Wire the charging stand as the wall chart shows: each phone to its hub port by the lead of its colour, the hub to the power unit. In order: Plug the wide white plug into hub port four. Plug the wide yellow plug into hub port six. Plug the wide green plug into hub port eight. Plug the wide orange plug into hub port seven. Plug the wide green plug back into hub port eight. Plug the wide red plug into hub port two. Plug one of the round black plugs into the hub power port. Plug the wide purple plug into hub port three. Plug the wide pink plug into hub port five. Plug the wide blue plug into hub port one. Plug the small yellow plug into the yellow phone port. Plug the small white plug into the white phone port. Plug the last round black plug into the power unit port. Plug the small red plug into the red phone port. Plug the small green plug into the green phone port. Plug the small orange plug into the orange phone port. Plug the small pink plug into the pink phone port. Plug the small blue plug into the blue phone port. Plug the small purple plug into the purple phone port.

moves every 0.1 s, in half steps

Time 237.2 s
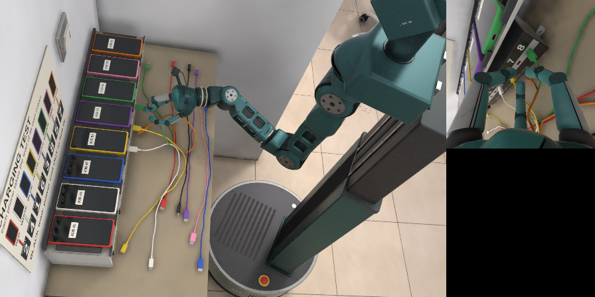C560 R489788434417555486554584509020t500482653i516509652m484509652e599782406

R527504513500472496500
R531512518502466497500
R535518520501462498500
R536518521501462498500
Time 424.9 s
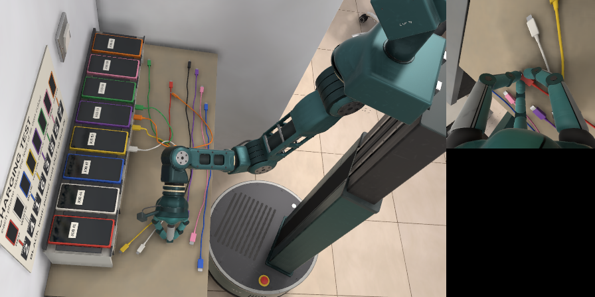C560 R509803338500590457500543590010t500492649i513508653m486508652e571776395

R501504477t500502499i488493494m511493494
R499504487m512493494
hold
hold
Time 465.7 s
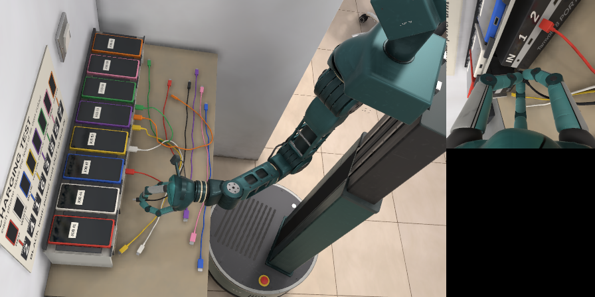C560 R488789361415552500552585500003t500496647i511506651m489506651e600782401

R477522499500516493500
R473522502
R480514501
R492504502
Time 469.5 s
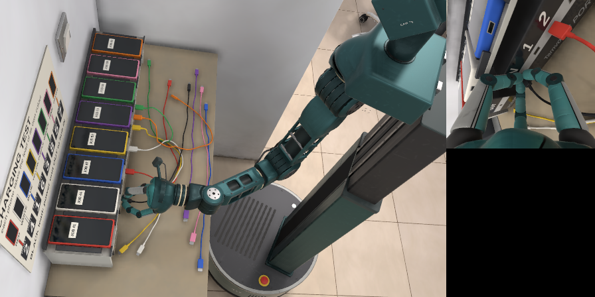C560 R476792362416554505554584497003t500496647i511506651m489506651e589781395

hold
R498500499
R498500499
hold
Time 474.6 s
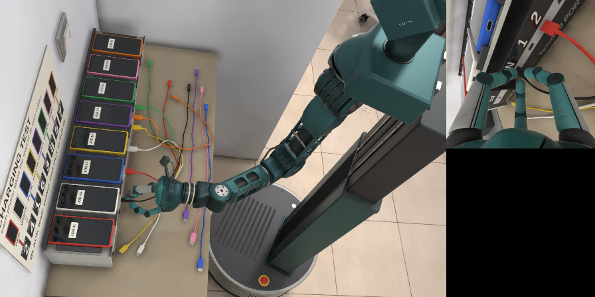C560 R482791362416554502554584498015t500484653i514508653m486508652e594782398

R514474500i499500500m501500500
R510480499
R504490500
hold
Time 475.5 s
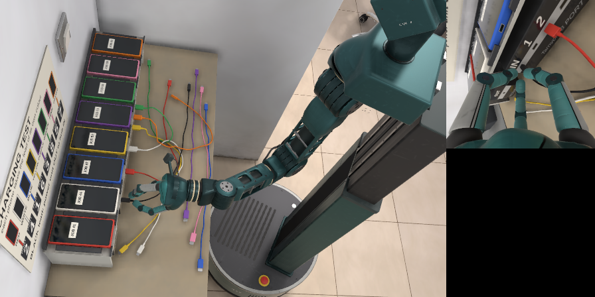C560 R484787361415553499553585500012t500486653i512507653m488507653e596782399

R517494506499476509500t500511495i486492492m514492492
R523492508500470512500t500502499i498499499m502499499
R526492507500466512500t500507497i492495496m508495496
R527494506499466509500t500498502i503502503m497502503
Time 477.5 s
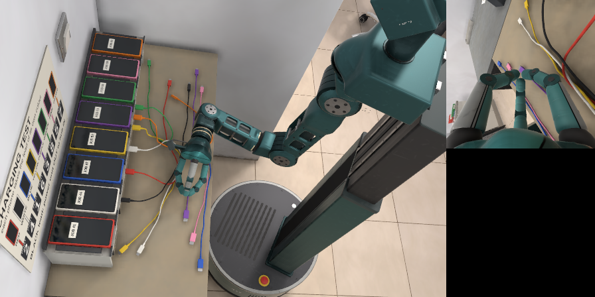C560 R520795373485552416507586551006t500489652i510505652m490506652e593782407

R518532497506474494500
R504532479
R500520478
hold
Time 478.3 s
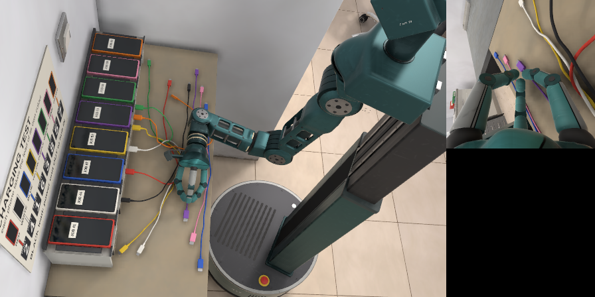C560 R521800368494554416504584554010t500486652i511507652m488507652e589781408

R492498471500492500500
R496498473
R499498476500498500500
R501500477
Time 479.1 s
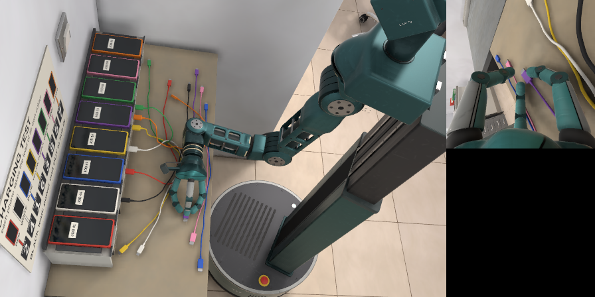C560 R520802360497554416502584554025t500479652i518511652m482510652e587781406

R501514498
R501512498
R500512500
R500512500
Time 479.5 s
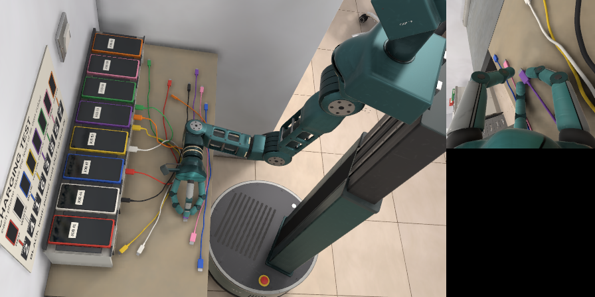C560 R520804360497553416501585553023t500479652i517510651m484510651e587781406

R500512500m499501501
Ri502501502
Rm497502502
Ri503502502
Rt500503500i500500502m499500502
R501512498t500505500i498499501m502499501
R501514498i497498501m503499501
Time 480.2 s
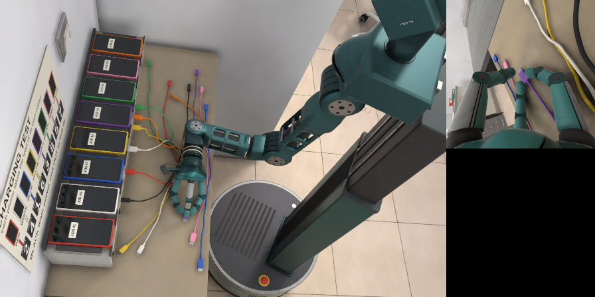C560 R520804360497553416501585553019t500481652i515509652m485509652e587781406

Rt500505500i502501500m498501500
R499516497t500501499i499499499m501500499
Rt500504498i493496497m506496497
R501516498t500508495i487492493m512493494
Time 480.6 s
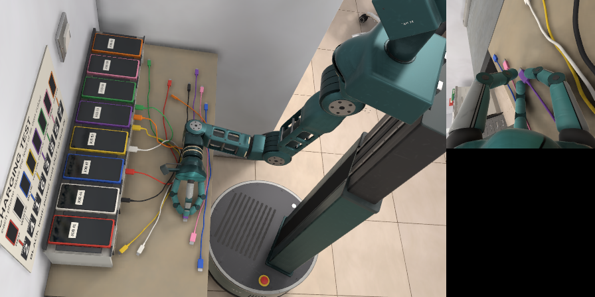C560 R520804360497553415501585553015t500486651i514508652m486508651e586781406

Rt500511494i483490490m517490491
R499516497
R499516497t500504498
hold
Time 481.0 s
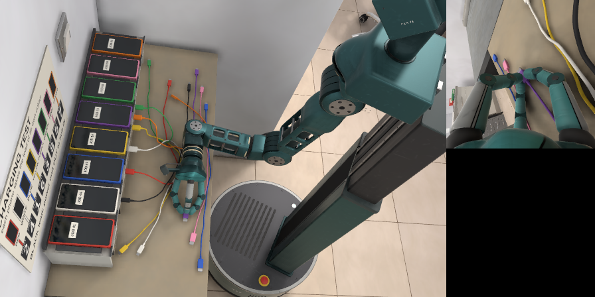C560 R520804360497554416501584554007t500496646i513508651m487508651e586781406

R499512497
R499506497
R499500497
R499496497
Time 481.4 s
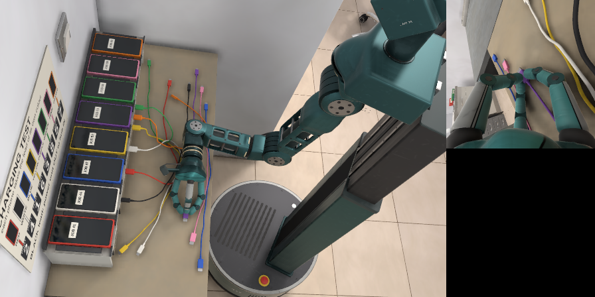C560 R520804360497554416502584554007t500496646i513508651m487508651e587781406

R501490498
R503484499
R502474501
R500464500
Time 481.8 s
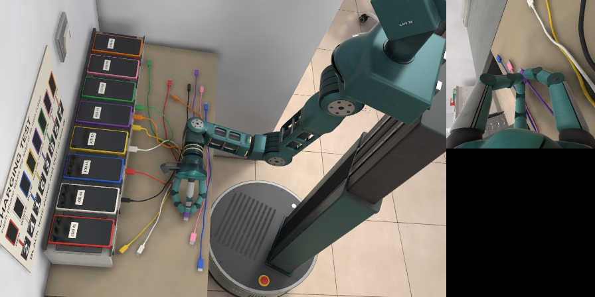C560 R520800360497554416502584554007t500496646i513508651m487508651e587781406

R498474499
R498490499
hold
hold
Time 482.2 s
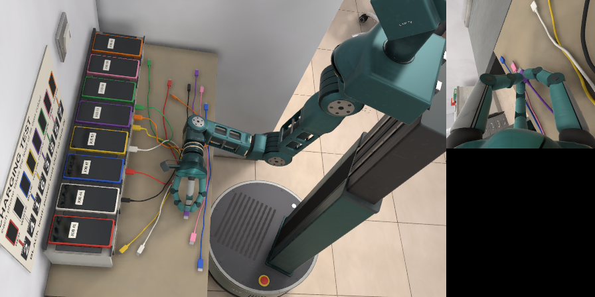C560 R520797360497554416502584554007t500496646i513508651m487508651e587781406

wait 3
R499498502500502500500
R496488507497514501500
R491474513496528502500
R489464521496542502500
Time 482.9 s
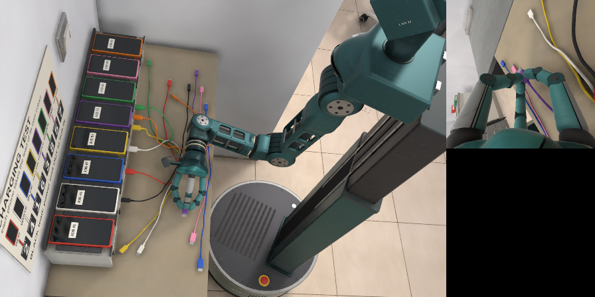C560 R519794361488553416507585552007t500496646i513508651m487508651e592782406

R484460528497554501500
R479464532496560500500
R477468533496562500500
R471474531497560498500
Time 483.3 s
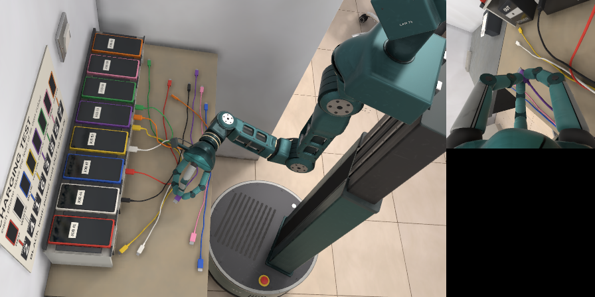C560 R514787368455551427528586543007t500496646i513508651m487508651e608782402

R463480528498558499500
R455488526497554501500
R450494522498550503500
R449500520500546504500
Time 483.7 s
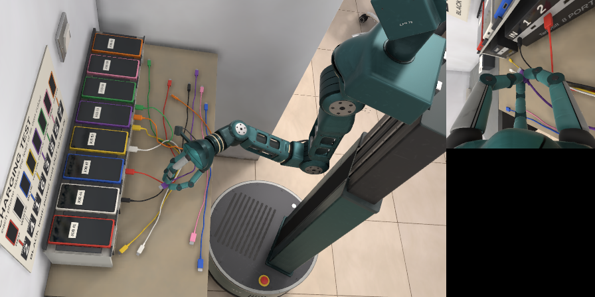C560 R504783375430550449542587527007t500496646i513508651m487508651e616781402

R453504517500544504500
R458506518498542506500
R464506515499538509500
R475504510500528507500
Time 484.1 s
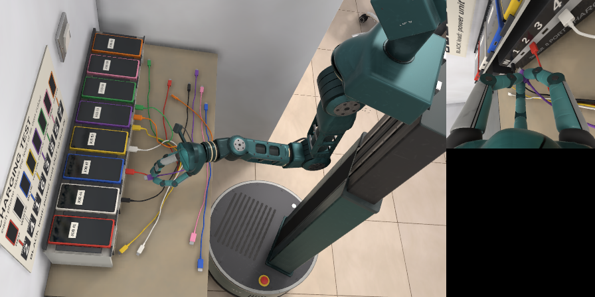C560 R494784379416546472544589513007t500496646i513508651m487508651e616781405

R487502506501518503500
R491504506500512500500
R494508506500510500500
R493502503501510503500
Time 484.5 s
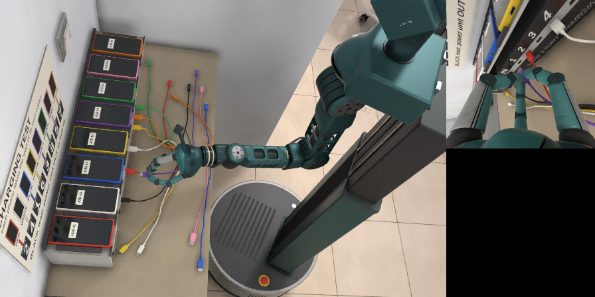C560 R492785381413545481544589508007t500496646i513508651m487508651e615781406

R493498500500508504500
R493500503498508506500
R491504506500512507500
R484506511501522510500
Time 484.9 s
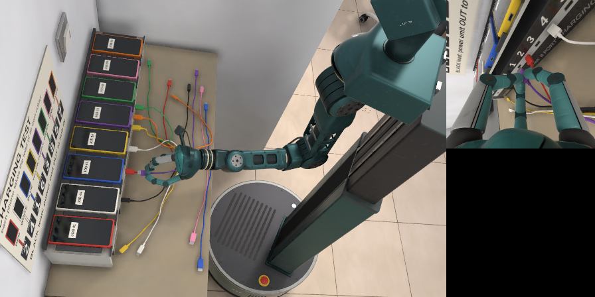C560 R490785382410542488542591505007t500496646i513508651m487508651e613782406

R481508511499526509500
R483510508500522507500
R482512505501514506500
R476514504
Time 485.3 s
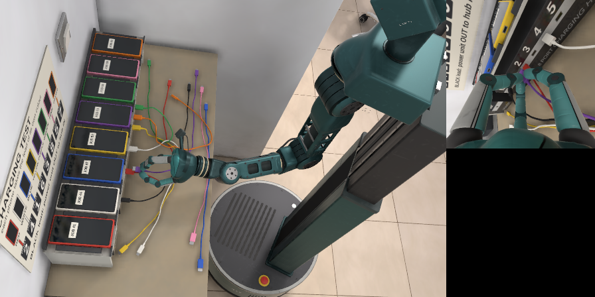C560 R486787384407536502536593499007t500496646i513508651m487508651e608782406

R477516502
R484514502
R493510500
hold
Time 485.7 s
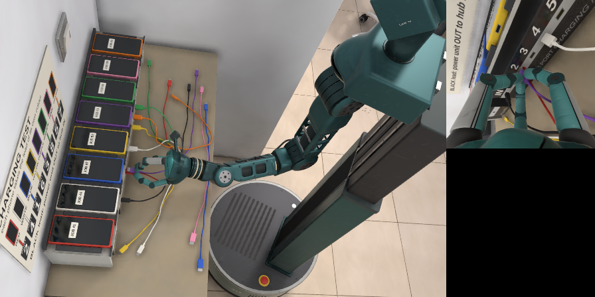C560 R483790384407536503536593499007t500496646i513508651m487508651e605782404

R500502500
hold
hold
hold
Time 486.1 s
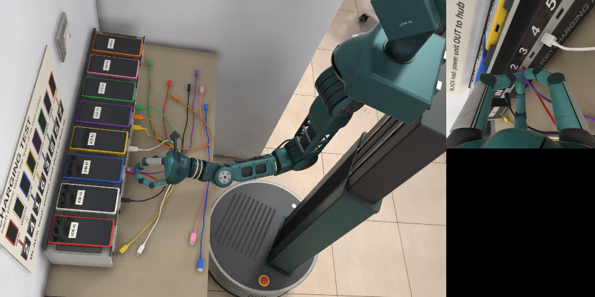C560 R483790384407536503536593499007t500496646i513508651m487508651e605782404

hold
hold
R502500501t500497502i487492493m513492493
Rt500492504i494497497m506497497
Rt500487506i501501501m499501501
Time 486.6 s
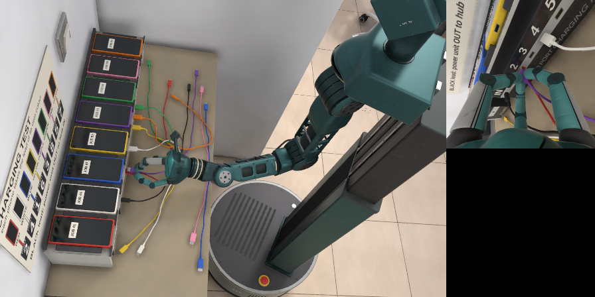C560 R483790384407536503536593499009t500493648i514508651m486508652e605782404

R499502502t500489505i502501501m498501501
Ri502501501m498501501
hold
Rt500499500
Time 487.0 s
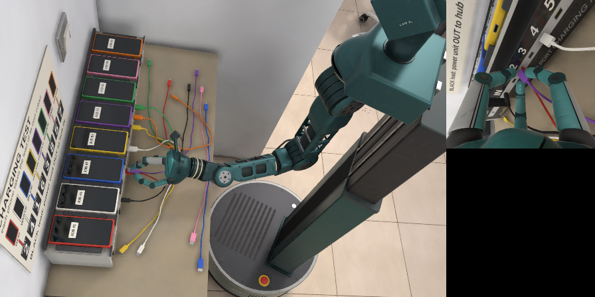C560 R483790384407536502536593499020t500483653i516509653m484509653e605782404

R500502500
hold
R500504500
hold
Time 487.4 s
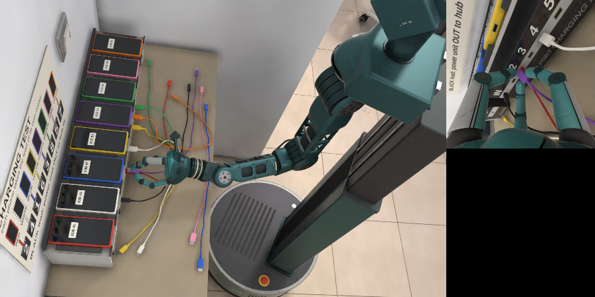C560 R483791384407536503536593499020t500482652i516509653m484509653e605782404

hold
hold
hold
R500502500t500503500i497498500m503498500
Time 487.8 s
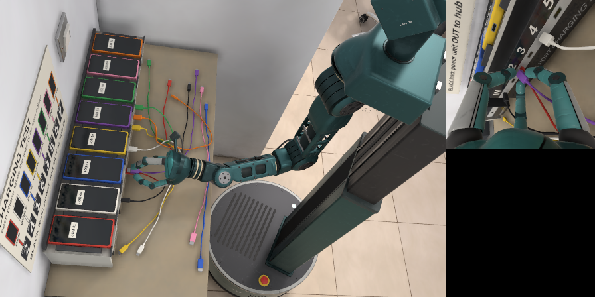C560 R483791384407536503536593499020t500482652i516509653m484509653e605782404

Rt500505500i495497500m505497500
hold
R503500499t500501499i497498498m504498498
Rt500504497i491495494m509495494
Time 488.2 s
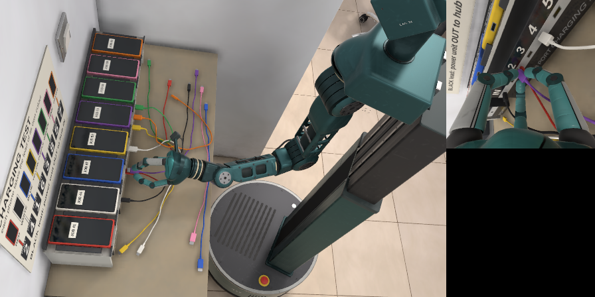C560 R483791384407536503536593499015t500486652i515508653m486508654e605782404

Rt500507495i486492491m514492491
R500496500t500510495i483490490m517490490
R503494499t500507496i483490490m517490489
R510486499
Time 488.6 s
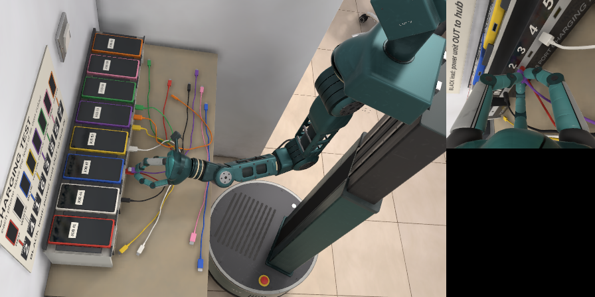C560 R484790384407536503536593499007t500496646i513508652m487508652e606782405

R517478499
R519476503500502500500
R517478506499504497500m517490490
R512478510499506494500
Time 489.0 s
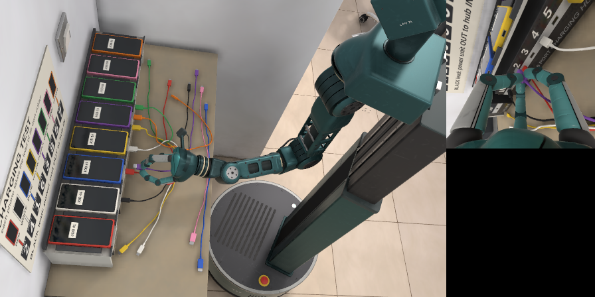C560 R487785385407538504538593498006t500496646i514508652m487508652e609782406

R511480512500506493500
R509486515499508490500
R506492516499508487500
R502496516500506486500
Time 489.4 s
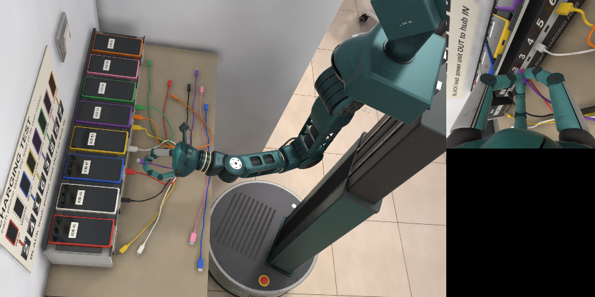C560 R489783388411545509545589495006t500496646i514508652m487508652e609782406

R502502516501504484500
R499510516500502481500
R499520516499500480500
R499534516500498478500
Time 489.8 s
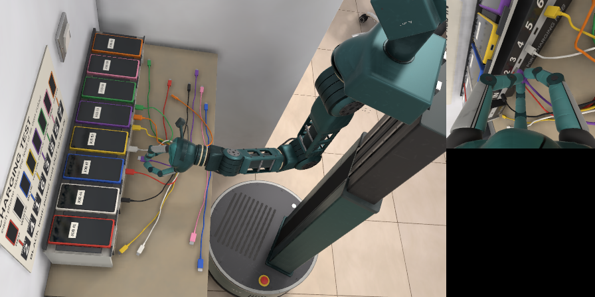C560 R489787392418557509556582494006t500496646i514508652m487508652e608782405

R497542515501498479500
R482530510501500487500
R471514505499500494500
R477504502
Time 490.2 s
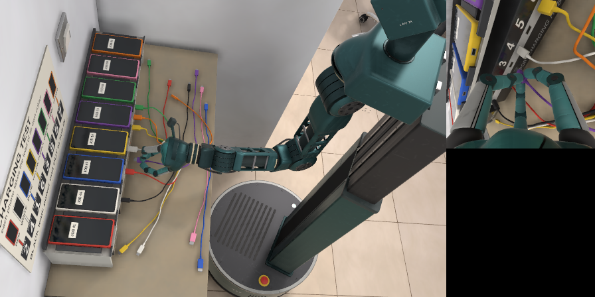C560 R485792394423563509563577495006t500496646i514508652m487508652e604782404

hold
hold
R501498498
hold
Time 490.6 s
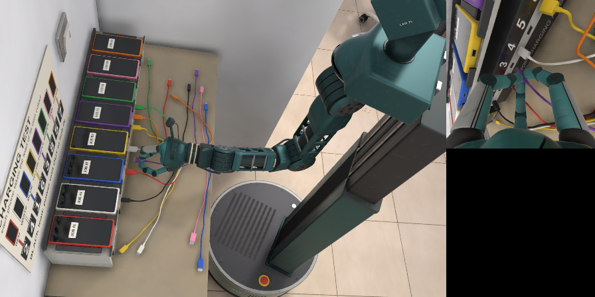C560 R485792394423563509563577495006t500496646i514508652m487508652e603782404

hold
R493502500500492496500
R487504501498486492500
R486500503
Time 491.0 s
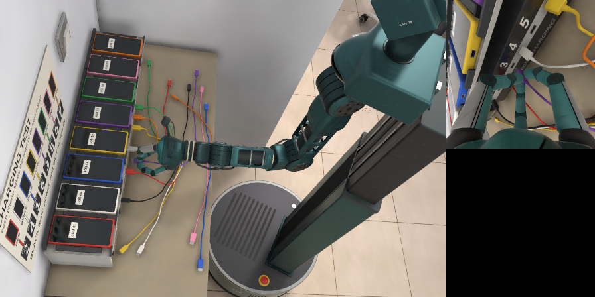C560 R483792394425566504566575498006t500496646i514508652m487508652e602782403

R490500501
R493500500
R493500500
R493500500
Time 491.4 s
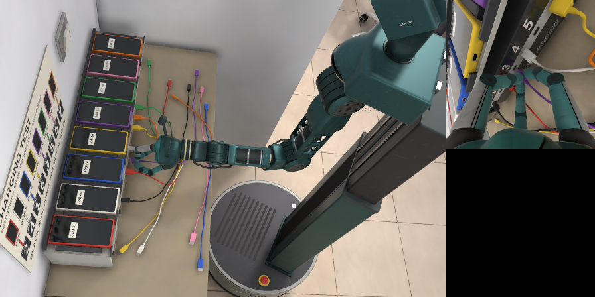C560 R481792394425566504566575498006t500496646i514508652m487508652e600782403

R493500500
R493500500
R494500501t500501500i482490489
R494500501m518490490
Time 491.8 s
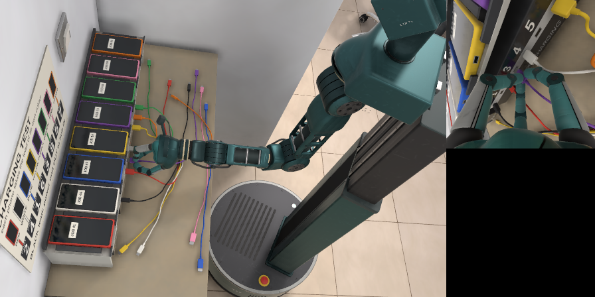C560 R481792394425566504566575498006t500497646i513508652m487508652e599782403

R493500500
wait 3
Rt500505498i477486485m524486485
Rt500506497i475486484m525486483
R493500500i475485483m525485483
Rt500506496
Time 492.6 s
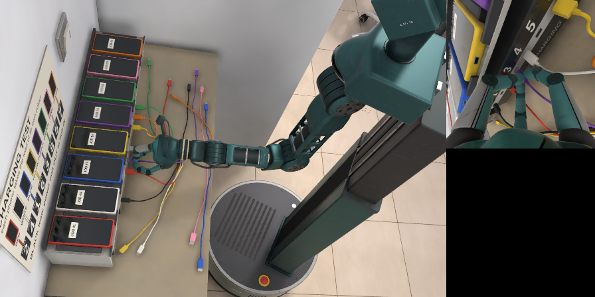C560 R480792394425566504566575498005t500498646i513508652m487508652e598782403

R491500499
R488500500
R488500500t500505497
R487500499
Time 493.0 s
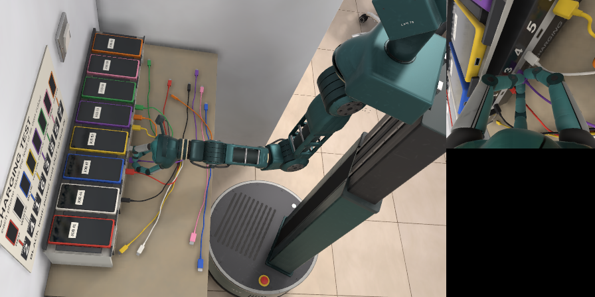C560 R480792394425566504566575498005t500499645i513508652m487508652e598782403

R486502500
R484502499
R484502499
R481502500
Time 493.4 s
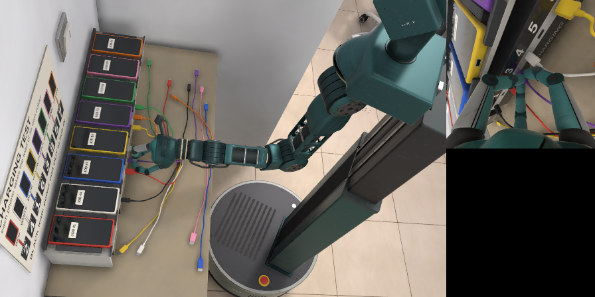C560 R479792394425566504566575498004t500499645i513508652m487508652e597782402

hold
hold
hold
hold
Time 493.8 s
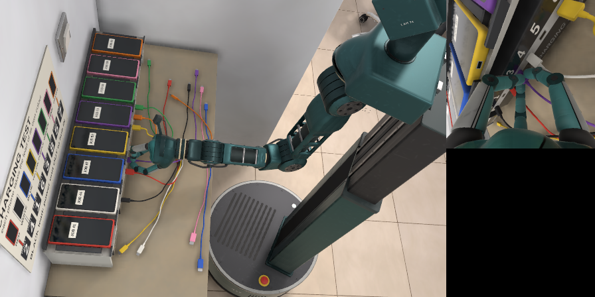C560 R478792394425566503566575498004t500500645i513508652m487508652e596782402

R488502500
R487502499
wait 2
R488502500t500503498i480489488m520489488
R491502499t500501500i493496497m507496497
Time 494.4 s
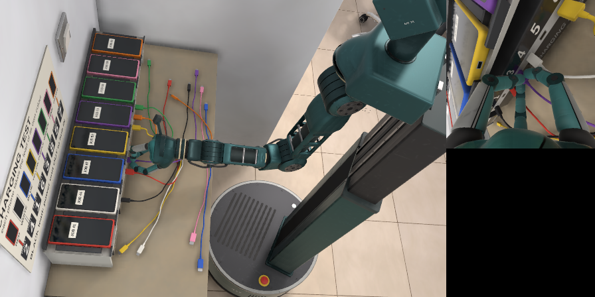C560 R478792394425566503566575498004t500500645i513508652m487508652e596782402

R493502500t500499500i501500500m499500500
R496502500t500498500
R497502501i501500500m499501500
R498502499
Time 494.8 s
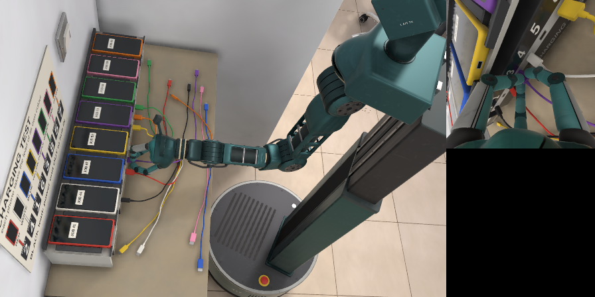C560 R478792394425566503566575498007t500498645i515509652m486508652e596782402

hold
R500500500
R503498499i500500499
R503494499
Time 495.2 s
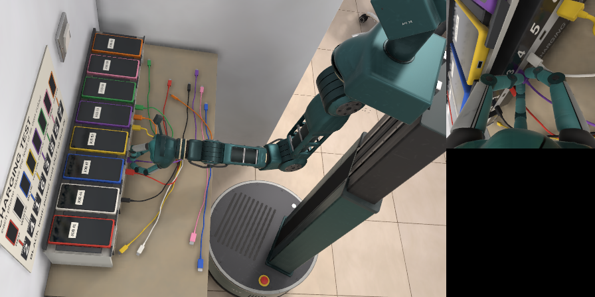C560 R478792394425566503566575498008t500498645i515509652m485509653e597782402

R507484500m501500499
R513476499
R517474499i499499500
R516476501t500494503
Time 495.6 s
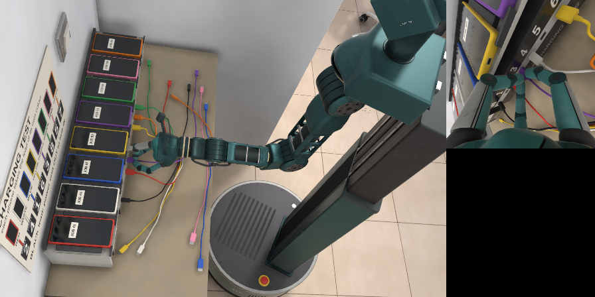C560 R481788394425566504566575498008t500498645i515509651m486508652e598782403

R509484501t500490506m500500501
R503494499t500489506i500500501
Rt500492504
Rt500495502
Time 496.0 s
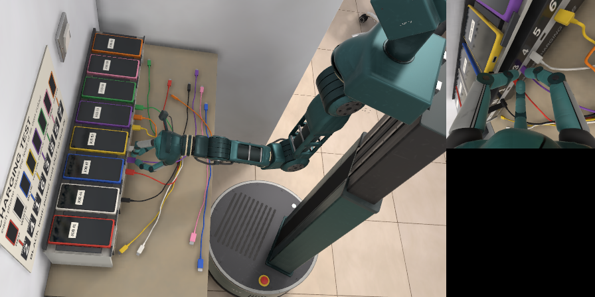C560 R482786394425566504566575498015t500487651i515509652m485508653e598782403

Rt500497501
Rt500498501
R503500499t500496501i502501500m498501500
R520494499m497502500
R534490496500498504500t500497500i502501500
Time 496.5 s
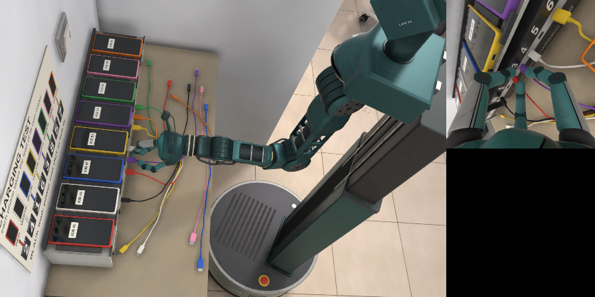C560 R485785393425566503566575498021t500481653i516509653m484509653e600782403

R532494480499492513500
R522498462496484524500t500499500
R519502448496476528500
R518504443497470527500
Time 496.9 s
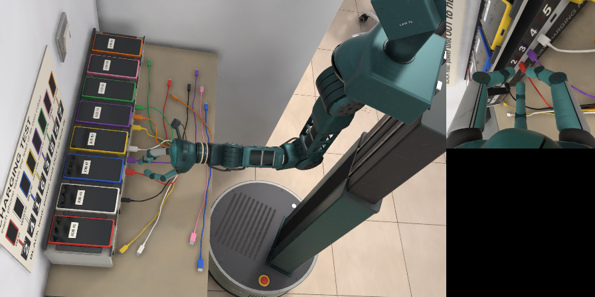C560 R489784384415552491552585504023t500480653i517510653m482510653e610782405

R516504453500474519500
R512502470500482512500
R511498479498486511500
R510502478499484509500
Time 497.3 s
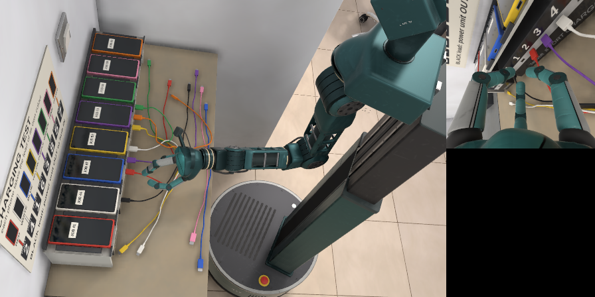C560 R492784378412544479542590510024t500480653i517510653m482510653e614782406

R511506476501484506500
R512504474501482506500
R520502461503470507500
R534504443506454509500
